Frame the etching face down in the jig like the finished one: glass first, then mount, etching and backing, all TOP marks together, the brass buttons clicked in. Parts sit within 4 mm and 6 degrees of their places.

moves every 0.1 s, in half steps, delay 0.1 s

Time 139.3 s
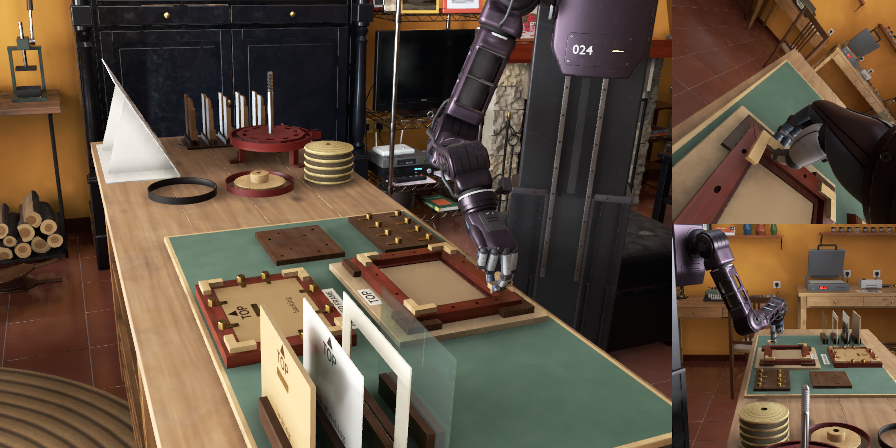C521 R568625513499600500537500407009t512527605i520549606m506549606r492536547l482535543e561587599

R508506496
R504502499500500500500
hold
hold
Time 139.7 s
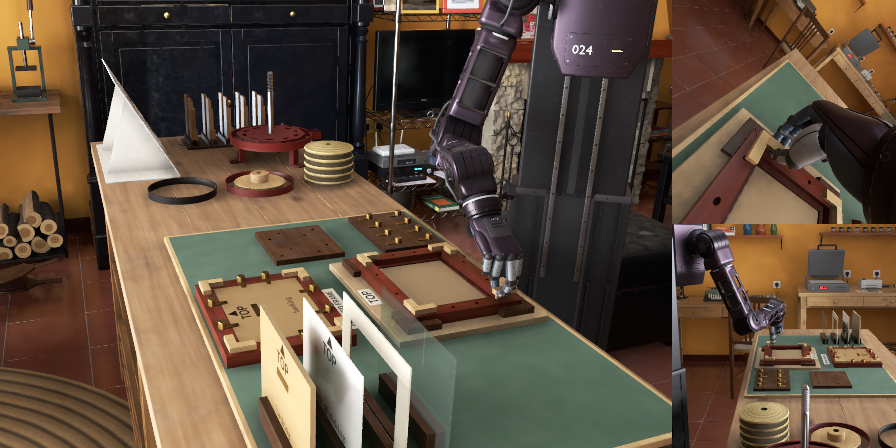C521 R569626512499600500538500407009t512527605i520549606m506549606r492536547l482535543e562587599

hold
R502498501497502501500
R503498503491508501500
R505498504491508501500
R505500504
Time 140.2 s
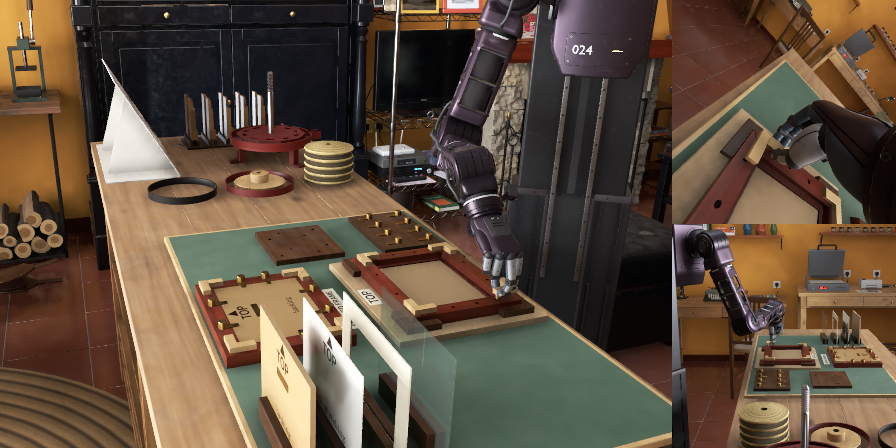C521 R569626512499600496534497406009t512527605i520549606m506549606r492536547l482535543e563588601

R504504501497502501500
R502510501
R500512500
R502512501
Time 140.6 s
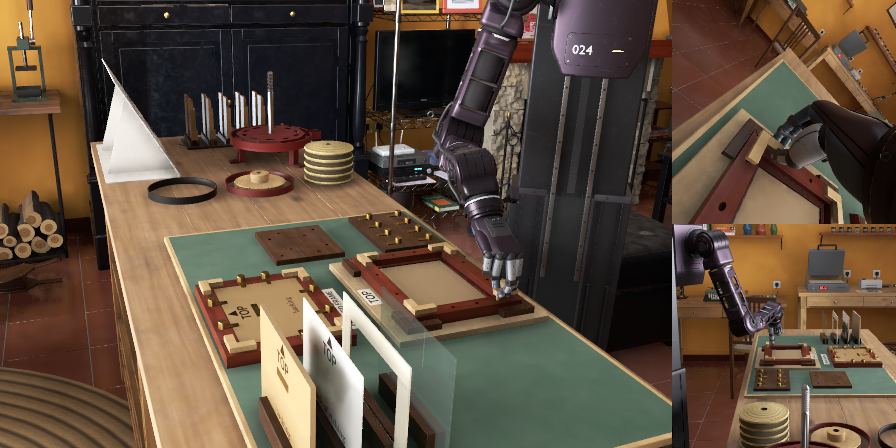C521 R569628513499600495533496406009t512527605i520549606m506549606r492536547l482535543e564588602

R502510501
R503506499
hold
hold
